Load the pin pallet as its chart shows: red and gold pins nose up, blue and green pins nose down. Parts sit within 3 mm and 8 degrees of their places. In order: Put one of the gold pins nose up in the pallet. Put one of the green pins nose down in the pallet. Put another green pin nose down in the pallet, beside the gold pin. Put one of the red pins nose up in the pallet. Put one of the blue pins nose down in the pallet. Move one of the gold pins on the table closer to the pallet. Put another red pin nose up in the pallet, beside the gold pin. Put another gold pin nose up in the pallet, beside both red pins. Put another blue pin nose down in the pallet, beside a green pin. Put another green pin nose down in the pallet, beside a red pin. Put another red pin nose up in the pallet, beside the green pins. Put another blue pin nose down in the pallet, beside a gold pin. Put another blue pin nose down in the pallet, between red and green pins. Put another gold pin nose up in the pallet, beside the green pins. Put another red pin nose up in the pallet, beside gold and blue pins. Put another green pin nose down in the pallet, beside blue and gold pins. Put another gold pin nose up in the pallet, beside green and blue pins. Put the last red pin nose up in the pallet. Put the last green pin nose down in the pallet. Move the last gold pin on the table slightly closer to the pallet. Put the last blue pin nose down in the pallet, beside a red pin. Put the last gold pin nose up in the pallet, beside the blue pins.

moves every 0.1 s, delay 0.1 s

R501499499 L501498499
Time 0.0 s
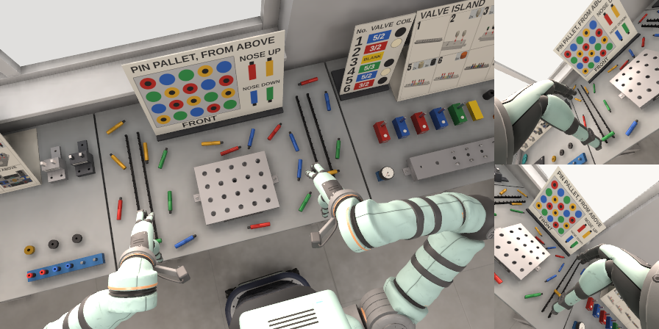C575 R541696287500600500472500596080t513490603i518589604m503590605e617680270 L451700263500600500528500404080t513510603i518411604m503410605e405691201

R501496498 L501496498
R501491497e501492497 L501491497e501492496
R501485497501500500500e502484493 L501485497501500500500e502483492
R501480496e503478491 L501479496e503477491
R501477496e502476491 L502476496e503475493
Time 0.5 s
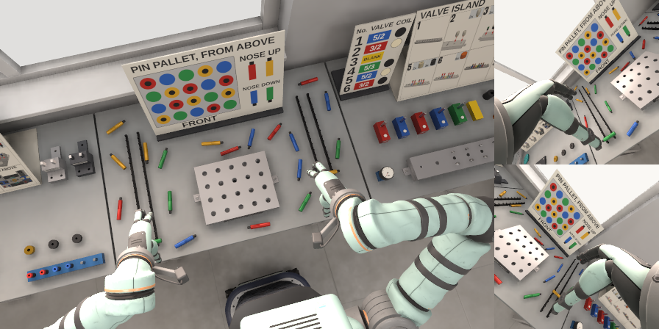C575 R541690286500600501472499596080t513490603i518589604m503590605e618673267 L451694262500600501528501404080t513510603i518411604m503410605e406684198

R501473498e501474491 L501473498e504473495
R501473500e501475492 L501474500e504474495
R501477500e501477493 L501477500e504476495
R500481500e502479494 L501480500e503478495
R500480500501500501500e501479494 L500480499e502479495
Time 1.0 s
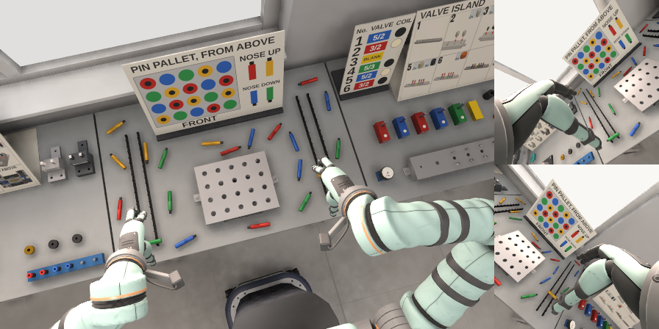C575 R541677286500600500472500596080t513490603i518589604m503590605e618659262 L452681262500600501528500404080t513510603i518411604m503410605e408670194

R501478499e501479494 L500479499e503478495
R501480499e500480495 L501480499e503479496
R501481499500500500500e500480495 L501481499e502480497
R500481499e500479495 L501480499e502480497
R500481500e500479495 L500480500e502479497
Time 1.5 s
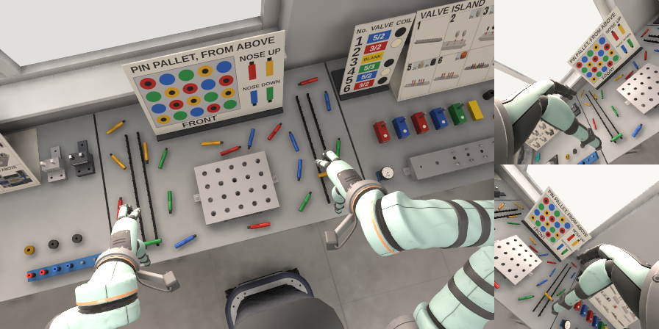C575 R541666286500600501472499596080t513490603i518589604m503590605e619647258 L452670262500600501528500404080t513510603i518411604m503410605e410658192

R501480500e500479496 L500480500e502479497
R501478499e499478495 L501478499e503477497
R500479499500500500500e499478495 L501479499e503478497
R500480500e499480496 L500480499e503480498
R501481500e499481497 L500481500e502481499
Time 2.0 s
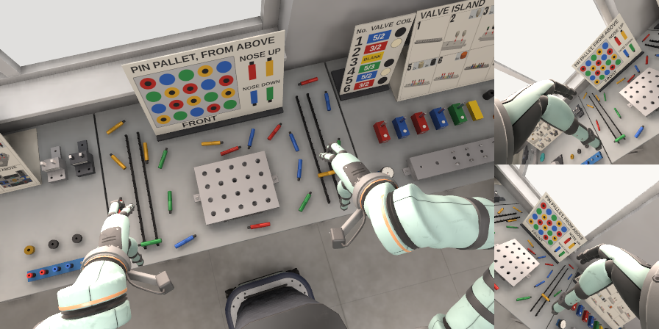C575 R541656286500600500472499596080t513490603i518589604m503590605e619635256 L451660262500600501528500404080t513510603i518411604m503410605e411646190

R501481500e500480497 L500481501e502480499
R500480500500500500500e499478496 L501480500e503478498
R500482500e499480497 L501482499e502479498
R501487500e501483498 L500487499e501483499
R501493500e501490499 L500493500500500500500e500490500
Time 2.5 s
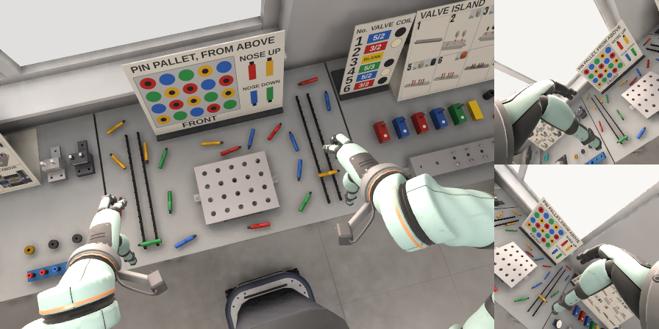C575 R541647287500600500472500596080t513490603i518589604m503590605e619624254 L451651263500600501528500404080t513510603i518411604m503410605e412635188

R500498500 Le501497501
hold
hold
R501497498500500500500
hold
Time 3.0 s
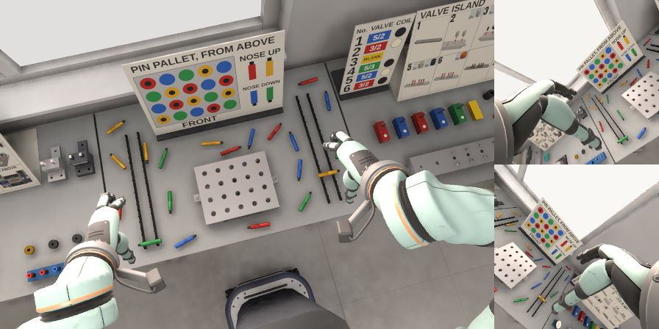C575 R541647287500600500472500596080t513490603i518589604m503590605e619624254 L451651264500600500528500404080t513510603i518411604m503410605e412634188

B503500500
B511502498
B523504496
L498501505499500500500 B535506495
B546508493
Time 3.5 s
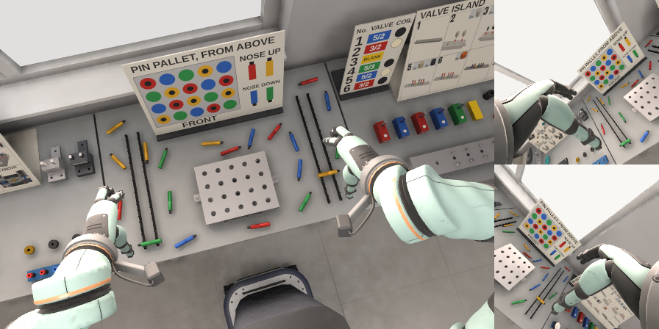C575 R539646293500600501473499596080t513490603i518589604m503590605e615624262 L449650270500600501527501404080t513510603i518411604m503410605e408634198

B552509492
B555509491
B554509491
B550509492
B543508494
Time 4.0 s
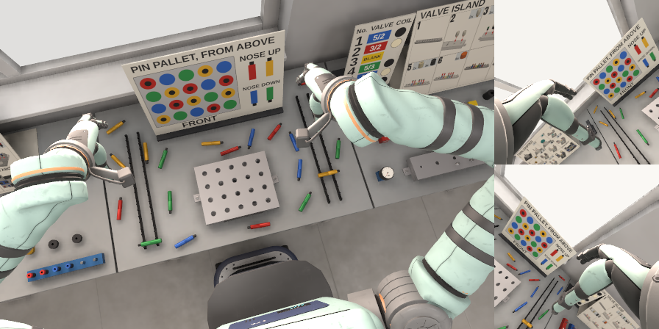C575 R529647323500600500476500597080t513490603i518589604m503590605e606624285 L438651303500600500524499403080t513510603i518411604m503410605e396634228

B532505495
B519503497
L504496495
hold
hold
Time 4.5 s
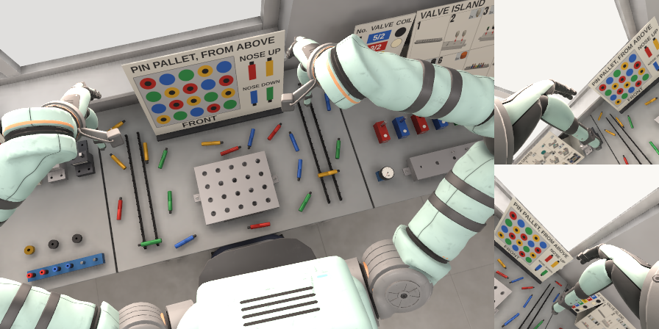C575 R526647330500600500477500597080t513490603i518589604m503590605e603623292 L435651311500600500523500403080t513510603i518411604m503410605e393634237

hold
hold
hold
hold
hold
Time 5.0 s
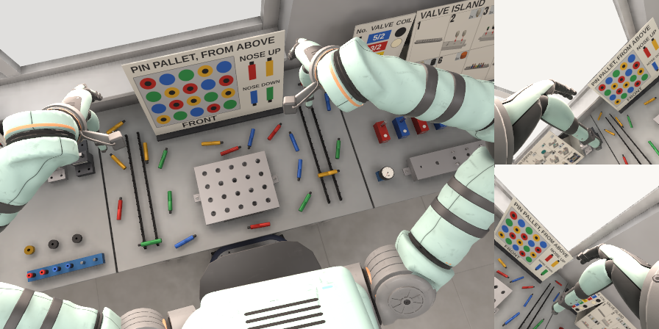C575 R526647331500600500477500597080t513490603i518589604m503590605e603624293 L435651312500600500523500403080t513510603i518411604m503410605e393634238

hold
hold
hold
Li499500500m500508500
Li497500500m500529494
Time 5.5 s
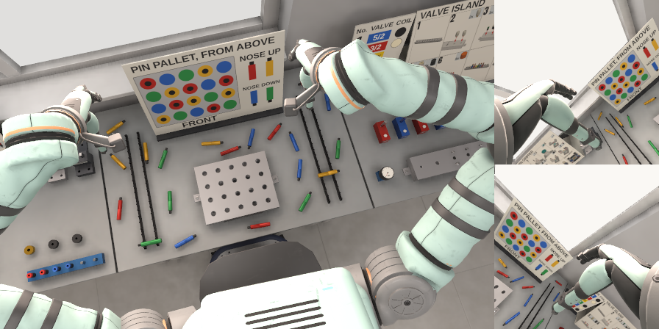C575 R527646330500600500477500597080t513490603i518589604m503590605e603624293 L436650311500600500523500403080t513510603i518411604m503412605e393634238

Li496500500m501546476
Li496500500m502542464
Lm503523468
hold
Lm500502493
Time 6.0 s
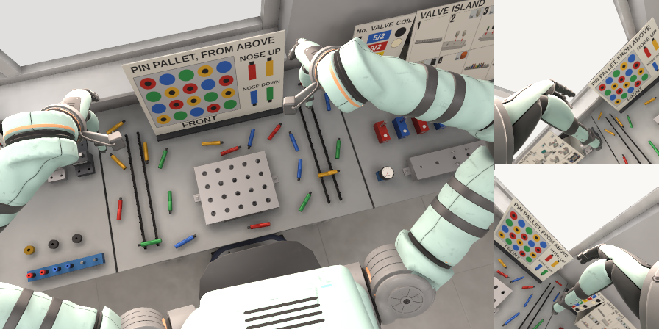C575 R526646330500600500477500597080t513490603i518589604m503590605e603623293 L436650311500600500523500403060t513511603i513412604m505463568e393634238

Lm500501495
Lm500500496
R499501499499500501500
R496504496496499504500
R492508493493499507500e501506504
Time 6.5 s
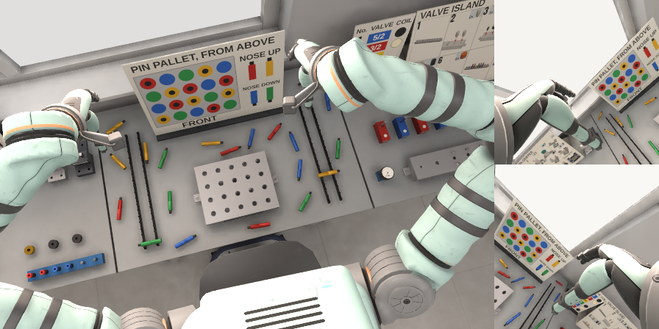C575 R525648329498600497476502597080t513490603i518589604m503590605e603624293 L435650311500600500523500403060t513511603i513412604m505463562e393634238

R488512491489499510500e501507505
R483514488485500514500e502511507
R480515485481501518500e504514508
R477515481476502522500e505517509
R474511478471504525500e506520510
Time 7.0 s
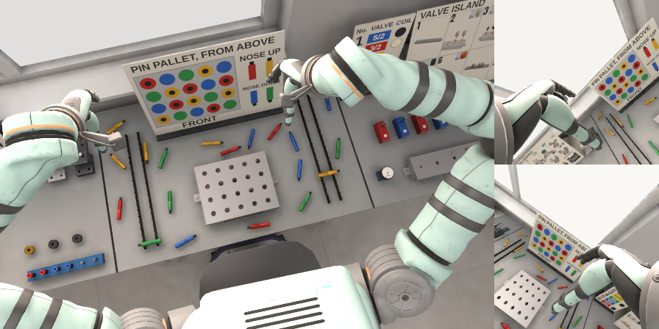C575 R514656321470590467473525593080t513490603i518589604m503590605e604630297 L435650311500600500523500403060t513511603i513412604m505463562e393634238

R473504477465508527500e506523510 L501499499
R474496478459511529500e508525509
R476488483454515531500e510528508
R480479492448519531500e511530507
R486473504441522530500e511532506
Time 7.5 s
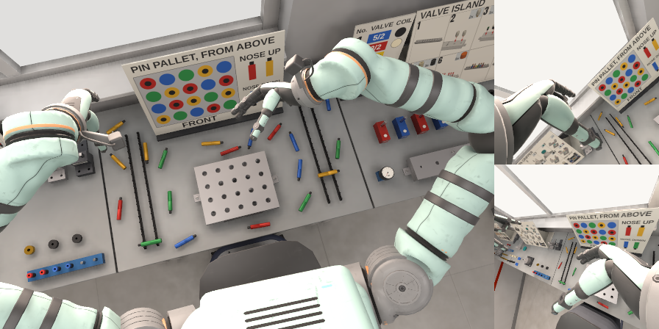C575 R499650311425517436465573559080t513490603i518589604m503590605e609644301 L436651311500600500523500403060t513511603i513412604m505463562e393634238

R494472521437524529500e512531503
R503477538432526528500e513533501
R513487553428527526500e514534499
R522503563425528524500
R531524567424528522500
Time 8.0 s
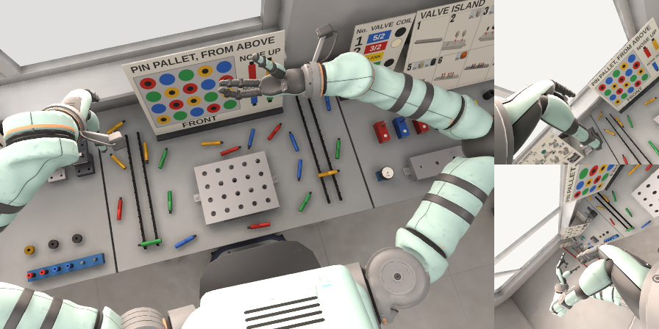C575 R502639337425437519434572477080t513490603i518589604m503590605e616660301 L436650311500600500523500403060t513511603i513412604m505463562e393634238

R538545565423527520500
R542562556425527519500
R544576542427528517500e513527489
R544585525430527515500e512524488
R542587507434526512500e512521487
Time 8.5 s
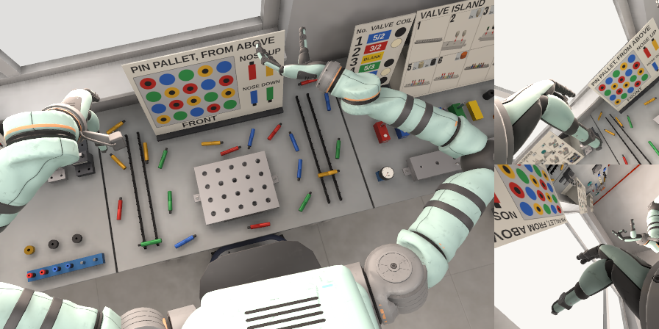C575 R525677366471514595404494472080t513490603i518589604m503590605e623675295 L436650311500600500523500403060t513511603i513412604m505463562e393634238

R539584490438525510500e511519487
R534577477443524507500e511516487
R530567469449522505500e507515489
R525555464455519503500e506511490
R521544462461516502500e506509490
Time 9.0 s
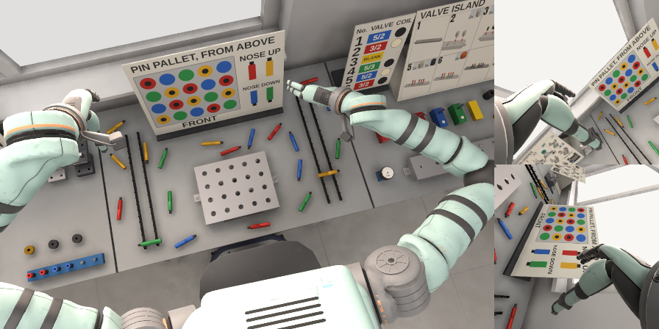C575 R544720353496590544407481531080t513490603i518589604m503590605e629683288 L436650311500600500523500403060t513511603i513412604m505463562e393634238

R517534465467513501500e505507492
R513524470474510500500e503506494
R510516476480507499500e502505496
R506509484487505499500e501503498
R503504491494503499500
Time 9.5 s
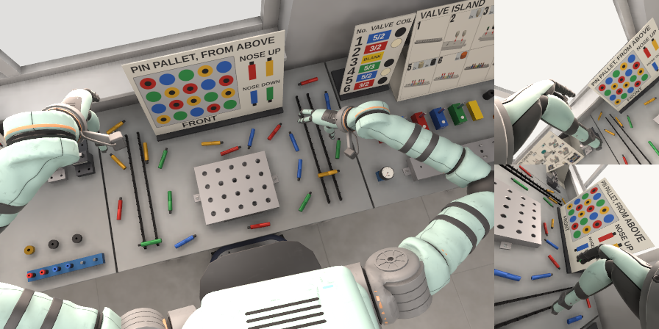C575 R551733337500600502414499552080t513490603i518589604m503590605e632686284 L436651311500600500523500403060t513511603i513412604m505463562e393634238

R501500496498501500500
hold
hold
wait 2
R499497499
hold
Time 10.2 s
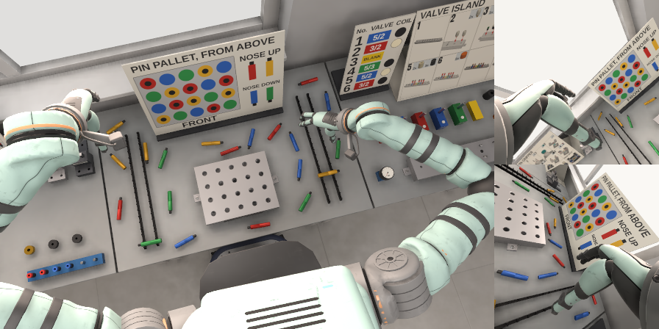C575 R551733337500600500415500553080t513490603i518589604m503590605e632686284 L436651311500600500523500403060t513511603i513412604m505463562e393634238

R500498498
hold
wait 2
Ri499500500m500496500
Ri498500500m500476497
Ri496500500m501455480
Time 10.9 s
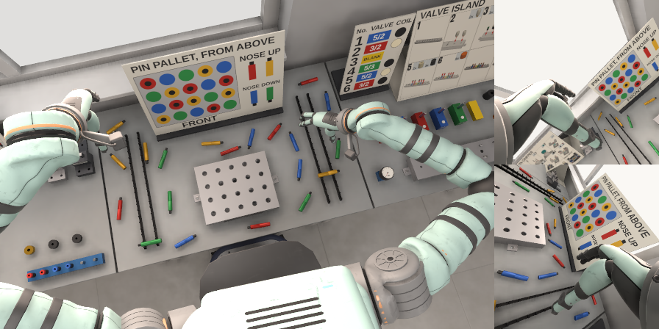C575 R551733336500600500415500553080t513490603i517589604m503587605e632686284 L436651311500600500523500403060t513511603i513412604m505463562e393634238

Ri496500500m501455466
Rm501473462
Rm500492478
Rm501498490
Rm501499496
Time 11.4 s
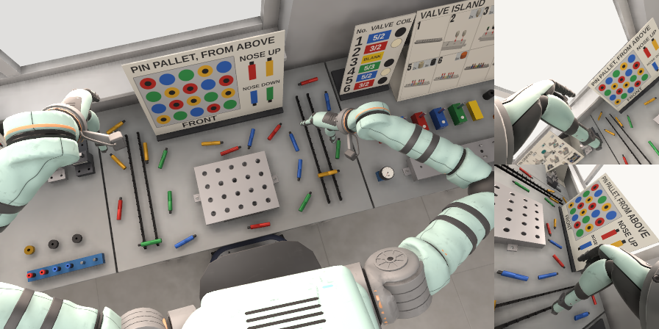C575 R551733336500600500415500553060t513489603i513588604m505538565e632686284 L436651311500600500523500403060t513511603i513412604m505463562e393634238

Rt500502501i500498501 L500499499t500498501i500502501
R500500498499501500500t500507501i500492501 L499503502500503501500t500493501i500508501
R501501497498502501500t500512501i500488501 L498508507500507502500t500488501i500512501
R503503496497504502500t500512501i500488500 L497517514499512505500t500488501i500512500
R505504494496506503500i500489500 L497527520499518507500i500511500
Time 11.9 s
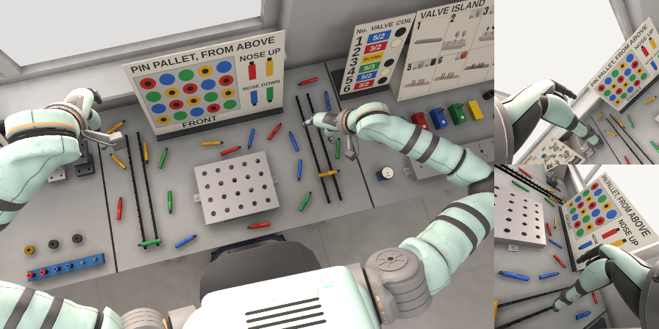C575 R551734336499600498416500554047t513497604i513577606m506537562e632686283 L435653314498600500516500401047t513503604i513423606m505463562e392637240

R506507492495508504500t500506499i500489500 L497538524500525509500t500494499i500511500
R508509491494510505500t500503498i500488500 L496547526502530511500t500497498i500512500
R508509490493510505500t500507499i500489500 L496553523504533512500t500493499i500511500
R508509490493510506500t500510500i500495500 L497555519505534512500t500490500i500506500
R508510490494510506500t500511500i500496500 L498556515506534511500t500489500i500504500
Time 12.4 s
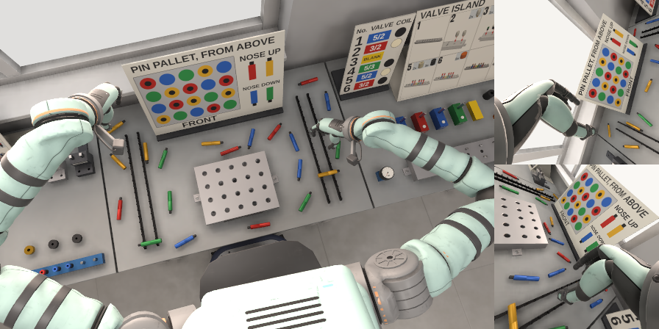C575 R555739331489599488426500568027t513508604i513560606m506537562e636685277 L433678328479597508464500407027t513492604i513440606m505463562e389655247

R508510489494510506500t500511500 L498556511507534510500t500489500
R508510489494511506500t500501500i500494499 L499555506508532509500t500498500i500506499m500500499
R509511490495511507500t499500500i500499500 L500553503509530507500t499500500i500501500m500500501
R509511490495510507500t499500500i500499500 L500551501509529506500t500500499i500501500m500500501
R509511489495510507500t500506499i500497499m500500499 L500549499509527505500t500494499i500503499m500500499
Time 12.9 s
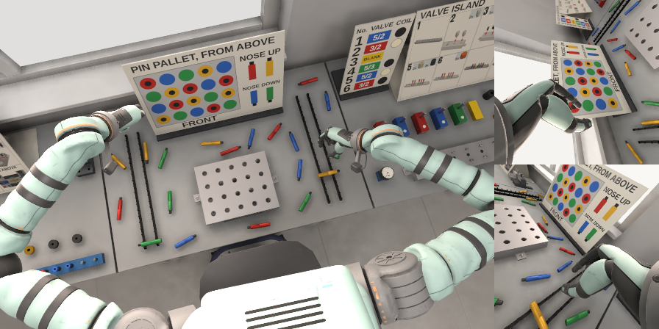C575 R559745326473594481442500581017t513517605i513556605m506537562e640685270 L432708334476590535417500444016t513483605i513444605m505464562e386676244

R508512489496510507500t500502500i499501500m499500500 L500546496509525504500t500498500i499499500m500500499
R508512489496510507500t500503500 L501544494509524503500t500499500i500501500
R508512489496511508500t500501500m500500501 L500544493509523502500t500500501i500497500m500500501
R508513489496511508500i500501500 L500544492508522502500t500499500
R509514489497510508500 L501547489508522501500
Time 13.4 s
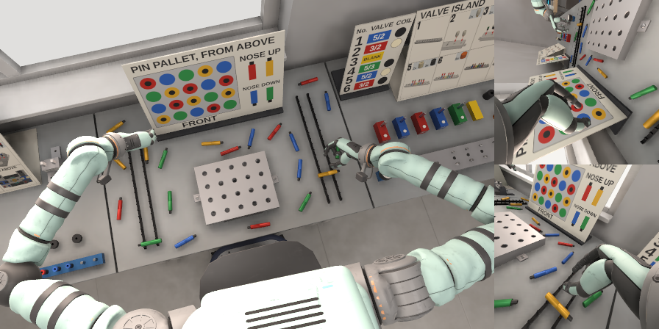C575 R563752321456588480459500591013t513521604i512557605m505537562e643686262 L433734332493582557401501487014t513480605i513444605m505464562e387695238

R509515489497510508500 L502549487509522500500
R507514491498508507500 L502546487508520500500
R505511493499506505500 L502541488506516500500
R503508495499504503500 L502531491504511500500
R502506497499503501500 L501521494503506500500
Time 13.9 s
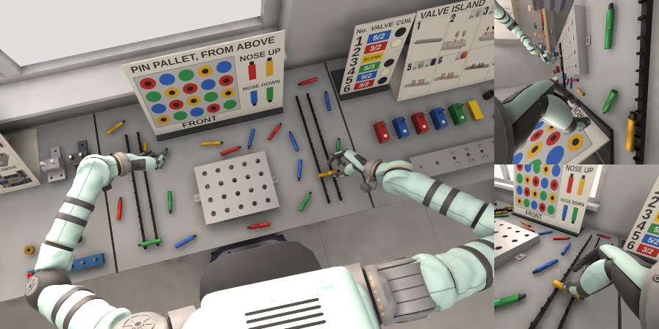C575 R566760316443581484473500596013t513521604i513557605m505537563e644690256 L435759326516573566402501522013t513479604i513442605m505464563e394713235

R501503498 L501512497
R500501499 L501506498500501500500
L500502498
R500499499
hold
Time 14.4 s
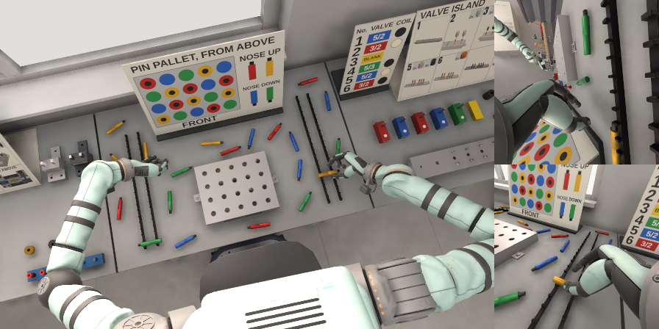C575 R567761316442580485475500597013t513521604i513557605m505537563e644692255 L435764325519572567403501526013t513479604i513442605m505464563e396715235

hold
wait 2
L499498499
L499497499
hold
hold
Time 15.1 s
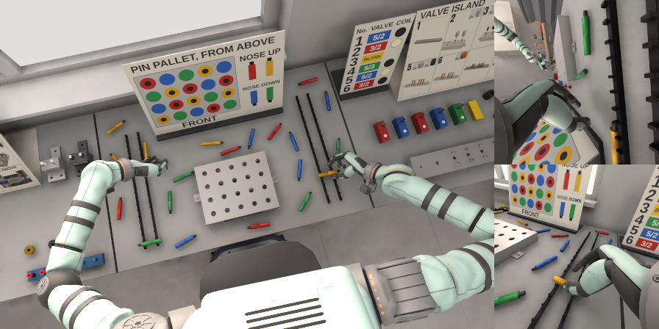C575 R567761316442580485475500597013t513521604i513557605m505537563e644692255 L435764325518572567403500526013t513479604i513442605m505464563e395715234

hold
R500507499500501501500 L501498498501501500500
R500514498 L502497497501503500500
R500513498 L503497496500506500500
R500510499t500502500i500498500 L504497496500509500500
R500506500t500505500i500495500 L505498494500511500500
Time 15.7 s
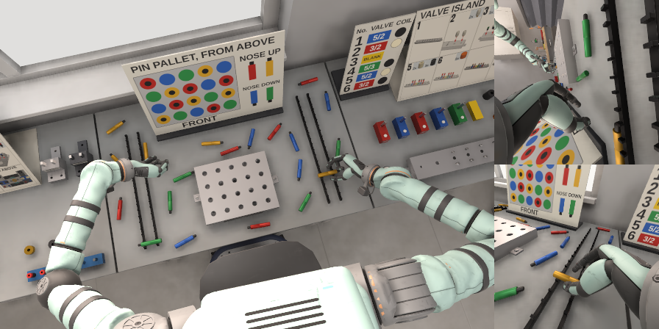C575 R567767316441580485476500597013t513521604i513557605m505537563e643696255 L436763324523572566405500533013t513479604i513442605m505464563e396715236

R500503500 L506498492500513500500
R500501499t500504500i500495500 L507498492500514500500
Rt500504500i501495500 L508498492500514500500e502495512
Rt500504500i501495500 L508499493500514500500
Rt500504500i501495500 L507499493500515501500
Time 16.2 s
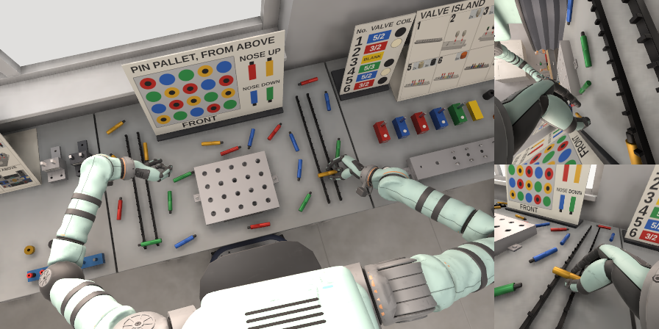C575 R567769316442580485476500597004t513527604i513551606m505537563e642697255 L440763320538572558417500555013t513479604i513442605m505464563e397713241

R500499500t500502499i500497499 L507499492500515501500
Rt501506498i501494497m500500498 L507499492500514500500
Rm500500497 L508499493500514500500
R499497499t500508498i501493498 L508499493499514500500
R496493501501497499500m500500497 L507499493500514500500
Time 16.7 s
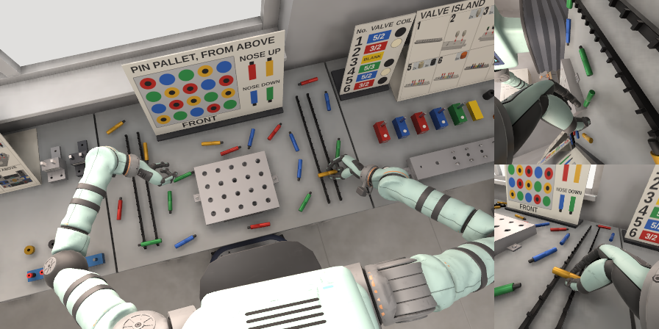C575 R567769316442580485476500597002t513528604i514549605m506537560e642697255 L445763316553572546435500576013t513479604i513442605m505464563e400713247

R492488503501493497500m500500497 L507500492500514500500
R484484507502485493500t501507498e495491525 L507500493500513500500
R477483510503477489500m500500497 L506500495500511501500
R470482511505470486500 L504500497500507501500
R464482510508465484500 L502500497500505500500
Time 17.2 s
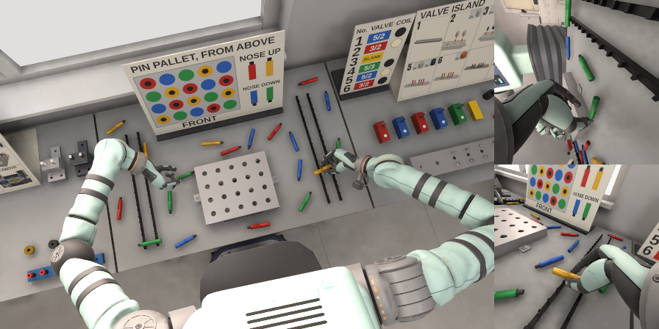C575 R559763320458587475450501587002t513528604i513549605m506537556e638694269 L449764313561572532454499589013t513479604i513442605m505464563e403712252

R463483507511462484500m500500498 L501499497
R464484504513461485500 L500499498500501500500
R464486501515461488500 L500499498
R466488499517461490500
R467489496518461492500
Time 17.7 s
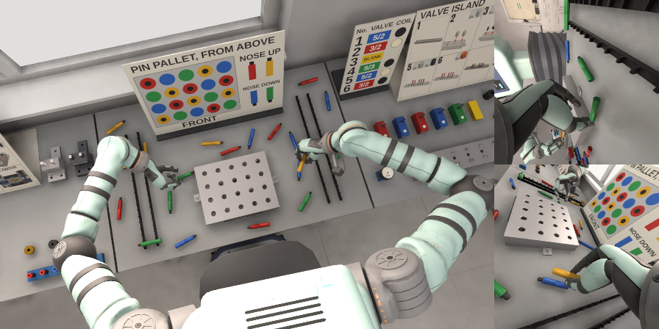C575 R541756323501599484406506532002t513528604i513549605m506537554e623698290 L449764312562572530457499590013t513479604i513442605m505464563e403712253

R468490493518461495500
R470492491519461498500
R472493489519461501500
R473494487519460504500
R474495486518460507500
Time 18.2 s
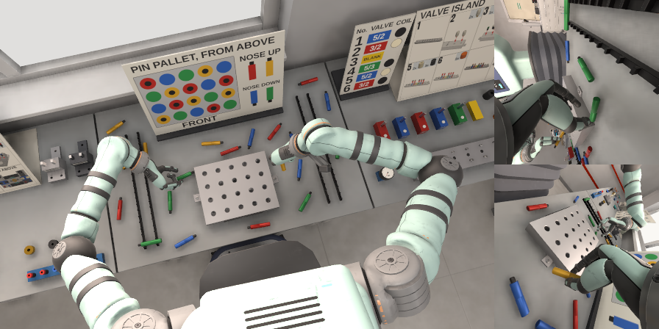C575 R524752320503597525408513462002t513528604i513549605m506537554e611702298 L449764312562572530457499590013t513479604i513442605m505464563e403712253

R476496485517460509500
R477497483516460511500e488517498
R477499482514460513500
R478500481511461514500
R479501480509461516500
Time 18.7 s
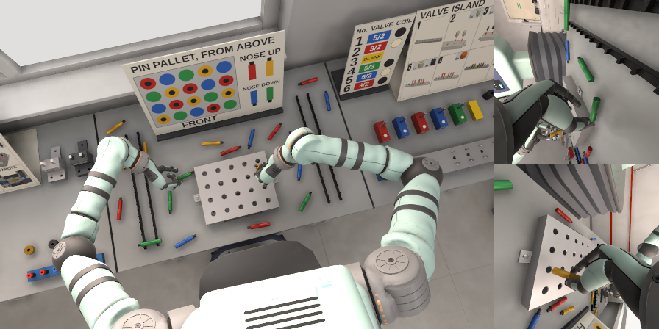C575 R509751312458582538456518412002t513528604i513549605m506537554e604710298 L449764312562572530457499590013t513479604i513442605m505464563e403712253

R480502479507461517500
R482502480505465516500
R485503482503470513500
R489504485502477510500
R492504489501485507500
